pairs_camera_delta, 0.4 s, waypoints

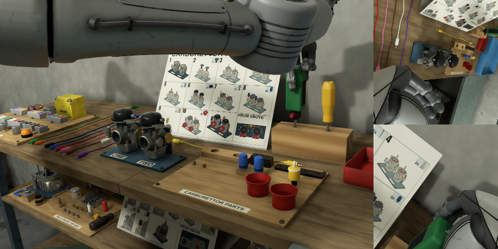R 281 -108 921, 8 95 30, 58 -29 76, 47, tips 14 20 134, 25 83 135, 7 83 135, -11 43 71. L -409 -249 1067, 26 9 -96, -54 -81 -22, 22, tips 15 -31 134, 25 -69 136, 6 -70 135, -11 -70 131. Base. Camera 1204, -8 -95 -30

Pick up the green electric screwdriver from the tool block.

R: position x=+0 y=+0 z=+0 grip=-4 thumb thumb_x=+0 thumb_y=-3 thumb_z=+1 index index_x=+0 index_y=-8 index_z=+0 middle middle_x=+0 middle_y=-8 middle_z=+0 ring ring_x=+0 ring_y=+0 ring_z=+1 | L: position x=+0 y=+0 z=+0 grip=+1 thumb thumb_x=+0 thumb_y=+0 thumb_z=+1 index index_x=+0 index_y=+0 index_z=+0 ring ring_x=+0 ring_y=+0 ring_z=+0 | base forward=+0 left=+0 turn_left=+0.0
